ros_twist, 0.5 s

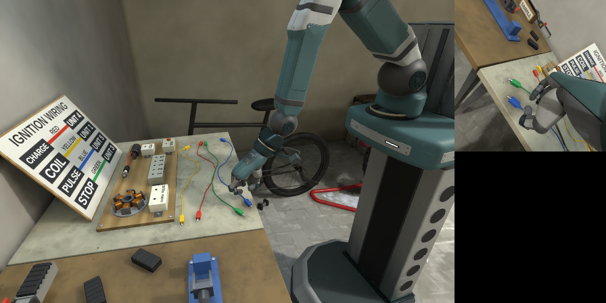R 516 -30 853, 1 -14 -99, 99 10 0, 7, tips 17 31 106, 18 62 107, 6 43 74. Base. Camera 727 556 1327, -24 -85 -47, -96 29 -5

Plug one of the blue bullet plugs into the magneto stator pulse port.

twist: {linear: {x: -0.003, y: 0.023, z: -0.052}, angular: {x: 0.00, y: 0.00, z: 0.03}}
gripper: {position: 0.010}
thumb: {thumb_x: 0.001, thumb_y: -0.004, thumb_z: 0.002}
index: {index_x: 0.000, index_y: 0.006, index_z: 0.002}
middle: {middle_x: 0.000, middle_y: 0.000, middle_z: 0.000}
cmd_vel: {linear: {x: 0.000, y: 0.000}, angular: {z: 0.000}}
